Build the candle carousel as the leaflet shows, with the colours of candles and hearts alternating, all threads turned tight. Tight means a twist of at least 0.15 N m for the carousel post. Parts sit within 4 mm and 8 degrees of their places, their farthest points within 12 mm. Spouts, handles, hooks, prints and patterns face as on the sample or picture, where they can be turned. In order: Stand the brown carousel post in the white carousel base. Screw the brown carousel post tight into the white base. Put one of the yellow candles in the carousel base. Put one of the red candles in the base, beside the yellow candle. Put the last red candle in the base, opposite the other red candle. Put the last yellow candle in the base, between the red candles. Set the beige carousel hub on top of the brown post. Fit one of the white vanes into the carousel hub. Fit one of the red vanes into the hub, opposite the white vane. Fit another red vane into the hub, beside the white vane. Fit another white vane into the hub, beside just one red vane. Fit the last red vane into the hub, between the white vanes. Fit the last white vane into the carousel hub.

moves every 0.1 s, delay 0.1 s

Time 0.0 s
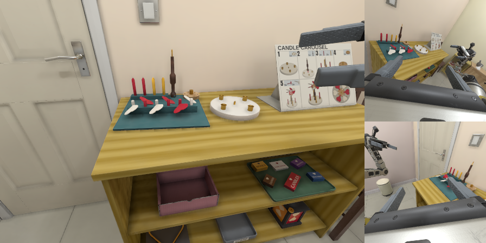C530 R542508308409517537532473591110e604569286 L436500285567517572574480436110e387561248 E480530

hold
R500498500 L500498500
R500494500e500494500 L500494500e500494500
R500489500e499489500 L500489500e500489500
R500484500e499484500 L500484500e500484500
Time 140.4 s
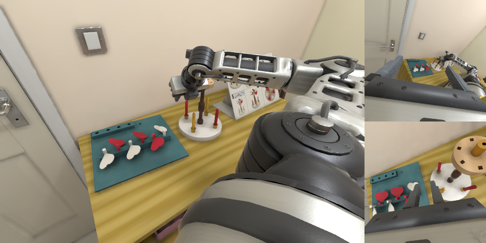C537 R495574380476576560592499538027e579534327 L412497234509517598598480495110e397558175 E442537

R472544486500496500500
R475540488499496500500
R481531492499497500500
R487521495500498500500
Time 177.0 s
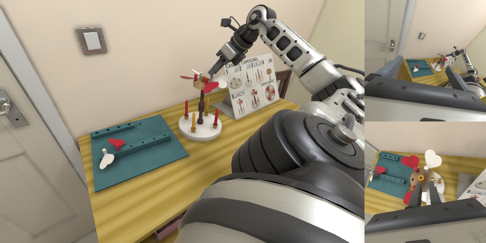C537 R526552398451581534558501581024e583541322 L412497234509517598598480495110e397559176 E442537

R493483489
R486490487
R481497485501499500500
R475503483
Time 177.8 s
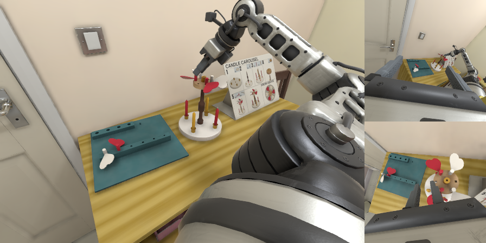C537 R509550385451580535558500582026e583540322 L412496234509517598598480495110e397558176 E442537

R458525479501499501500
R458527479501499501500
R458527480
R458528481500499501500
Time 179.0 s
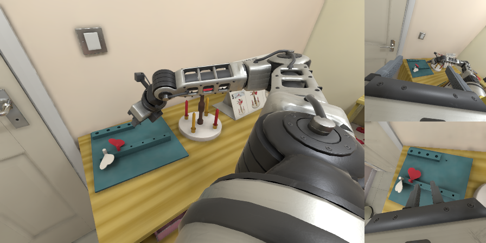C537 R456586360448578535555500583026e559534341 L412497234509517598598480495110e397559176 E442537

R464525484e458500514 Le500500499
R474520489500500501500
R483513493
R492508496
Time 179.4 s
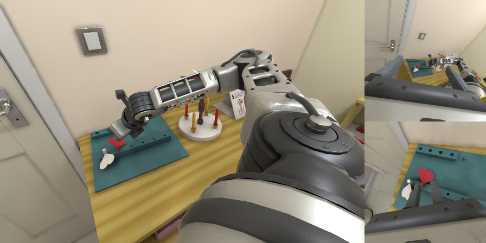C537 R443595354447577536555500583026e542534347 L412497234509517598598480495110e397559176 E442537

hold
hold
hold
hold
R495506499
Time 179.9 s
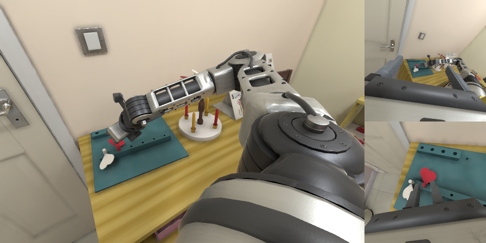C537 R442597354447577535555500583026e539535348 L412497234509517598598480495110e397559176 E442537

R490513499
R489518500
R491519502
R494517502
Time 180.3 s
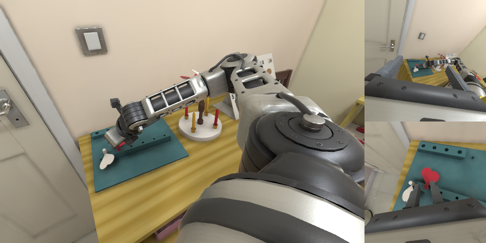C537 R438602354447577535555500583026e535536348 L412497234509517598598480495110e397559176 E442537

R496514502
R498508501
R499503501
R500500501
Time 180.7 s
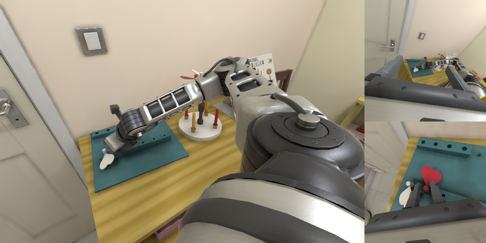C537 R436607354447577535555500583026e531539348 L412497234509517598598480495110e397559176 E442537

R500500500500500500474
hold
hold
hold
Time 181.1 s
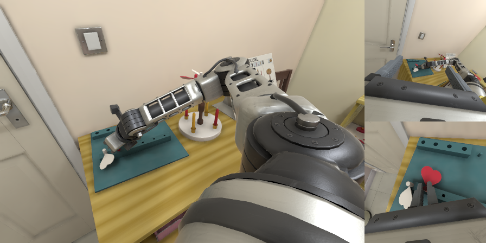C537 R436607354447577535555500583011e531539349 L412497234509517598598480495110e397559176 E442537

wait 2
R500492500
R500483500
R500474500500501500500e504490500
R501468501500502500500e505486501
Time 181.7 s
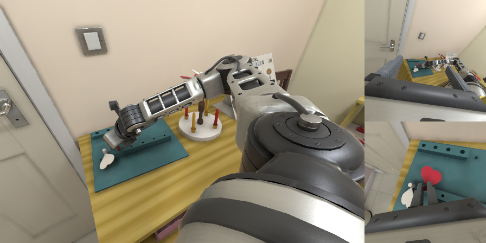C537 R436603354447577535556500583011e532538348 L412497234509517598598480495110e397559176 E442537

R502461502500506500500
R504458503500510500500
R506455505500513500500
R508455506501513500500
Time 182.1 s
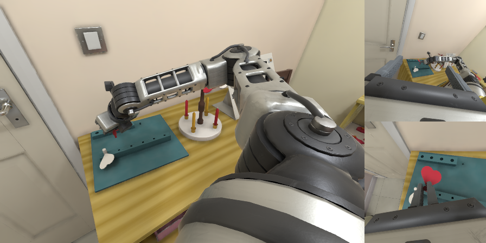C537 R438586355451577541564500577011e534532348 L412496234509517598598480495110e397558176 E442537

R511458507501513500500
R514461509500512500500
R517464511500511500500
R519467512500511500500
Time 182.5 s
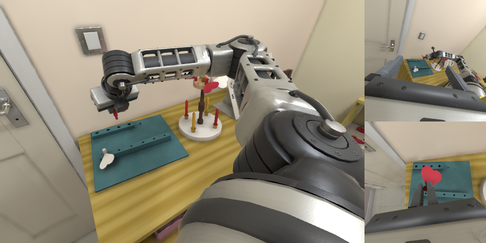C537 R443568359459576550577500564011e535528348 L412497234509517598598480495110e397558176 E442537

R521470514500511500500e509490497
R523473515500511500500
R526476516500510500500
R528479517500510500500
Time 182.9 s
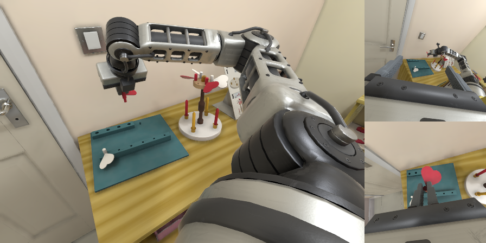C537 R452555365467576556586500551011e540524347 L412496234509517598598480495110e397558176 E442537

R531482519501511500500
R534484521501512500500
R537486522500512500500
R540488524500513500500
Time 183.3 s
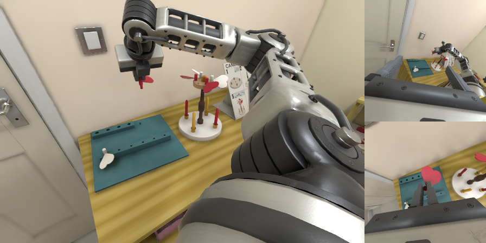C537 R466548373476576561593500536011e547525345 L412496234509517598598480495110e397558176 E442537

R544492526500514500500
R547495528500515500500
R548496528501515500500
R549496528501515500500
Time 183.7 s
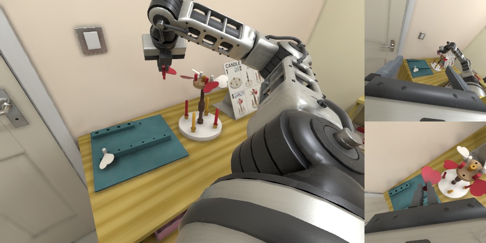C537 R485544384488576564599501517011e557529342 L412496234509517598598480495110e397558176 E442537

R549497528500515500500
R550497529500515500500
R549499528500515500500
R547501527501515500500
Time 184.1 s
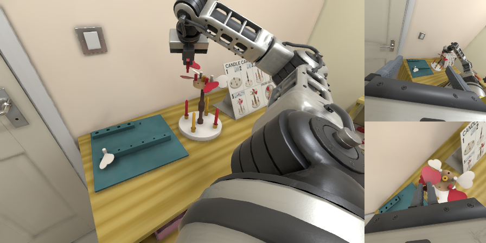C537 R506543396502576565600501495011e564533338 L412496234509517598598480495110e397558176 E442537

R541506524501514500500
R534510519500511500500
R524513513500508500500
R515513508501506500500
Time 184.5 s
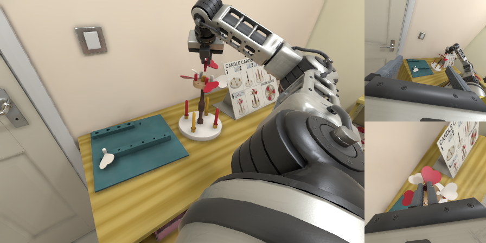C537 R522546406514576564597502476011e569535335 L412496234509517598598480495110e397558176 E442537

R507508504
R502503501500501500500
R500500500
hold
R500500500
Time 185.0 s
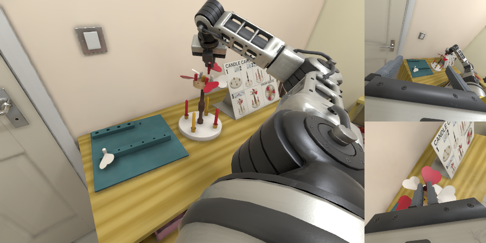C537 R525549407517576563596502473011e570535334 L412496234509517598598480495110e397558176 E442537

R501504501
R502509502
R502511502
R501510501e501504498
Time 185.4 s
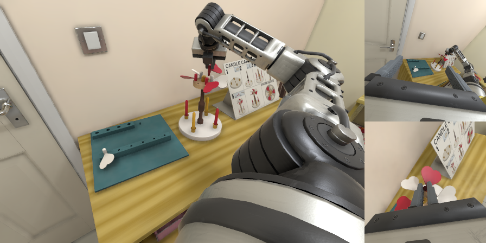C537 R525551408517576563596502473011e571536334 L412496234509517598598480495110e397558176 E442537

R500510500e501506498
R500509500e501503499
R500509500
R500509500
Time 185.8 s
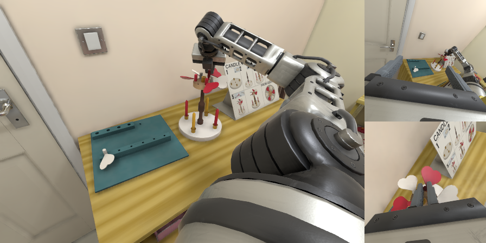C537 R526556408517575563596502472011e572538333 L412497234509517598598480495110e397559176 E442537

hold
R500504500
hold
hold
R500506500
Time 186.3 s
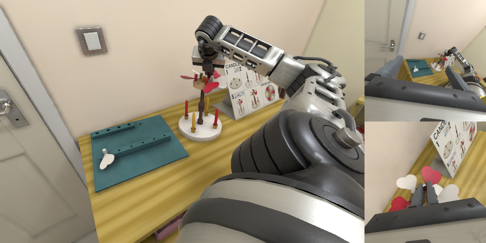C537 R525557408517575564596502473011e572538333 L412497234509517598598480495110e397559176 E442537

R500509500498500500500
R500511500
R500511500498500500500
R500510500
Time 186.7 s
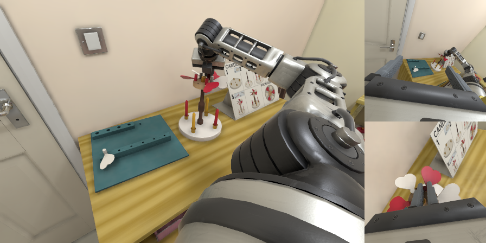C537 R525559408516575564596502473011e572538333 L412497234509517598598480495110e397559176 E442537

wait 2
R501506500498500499500
R501502500499500499510
R500502500499500500508
R500501500
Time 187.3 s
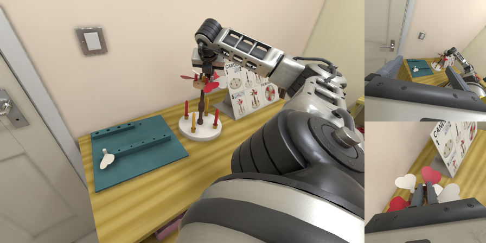C537 R525559408517575564596502473016e572538333 L412497234509517598598480495110e397559176 E442537

R500499500500500500500
R500498500
R499493498
R498486495
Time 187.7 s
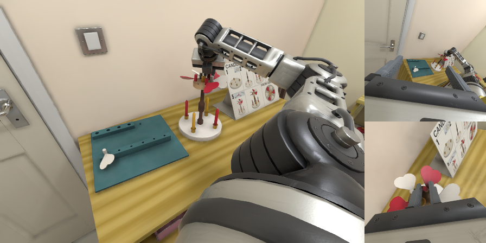C537 R526559408517575563596502473019e572538332 L412497234509517598598480495110e397558176 E442537

R496481492500498500500
R493480490500495500507
R488483487500492500500
R482489485500491500500
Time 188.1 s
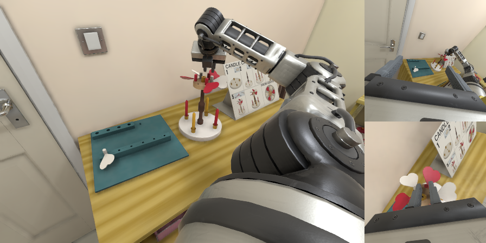C537 R524552405515576564597502476021e572537333 L412497234509517598598480495110e397559176 E442537

R475496482500489499500
R469502479500487499500
R463508476500485500500
R458513474500483500500
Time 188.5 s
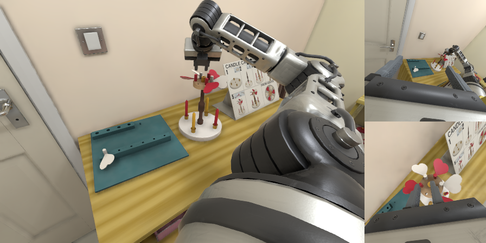C537 R514550397505575566600501492026e571537333 L412497234509517598598480495110e397559176 E442537

R456517473499481500500
R456519473499481500500
R456520474499481500500
R456521474500481500500
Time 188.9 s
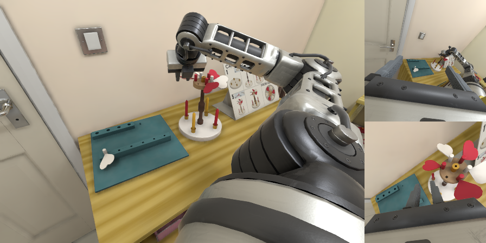C537 R496556386488576564598500518026e570535335 L412497234509517598598480495110e397559176 E442537

R456521474500481500500
R457521474500481500500
R457521474499481500500
R457522473499481500500
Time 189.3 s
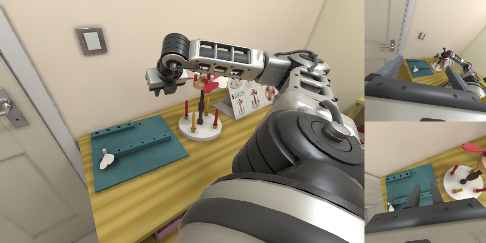C537 R477565375471576559590500544026e564534338 L412497234509517598598480495110e397559176 E442537

R457522473500481500500
R457522474500481500500e475493512 Le500500499
R458523474500482500500
R458523476500482500500
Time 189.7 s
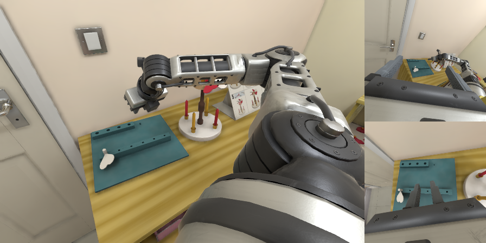C537 R459575363457576548574500567026e555532343 L412497234509517598598480495110e397559175 E442537

R460528476499481500500
R461528478499481500500
R464529480500483500500
R469528484500484500500
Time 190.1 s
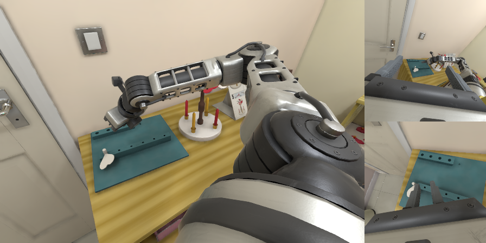C537 R442586353446577534553500585026e541531347 L412497234509517598598480495110e397559175 E442537

R477523489500488500500
R486516495500492500500e486501501
R493509498500496500500e493499501
hold
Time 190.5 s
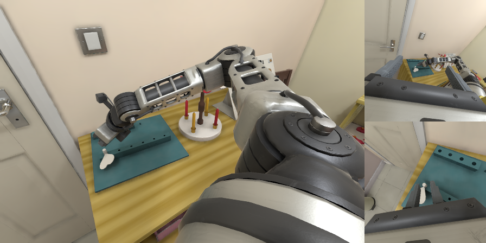C537 R431596348441577524537500593026e531532349 L412497234509517598598480495110e397558175 E442537

hold
hold
R496506499
R492514499
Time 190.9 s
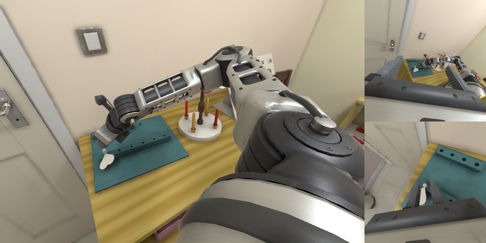C537 R431597348440577523536500593026e531532349 L412497234509517598598480495110e397559175 E442537

R490519500
R492520502
R494518501
R495514501
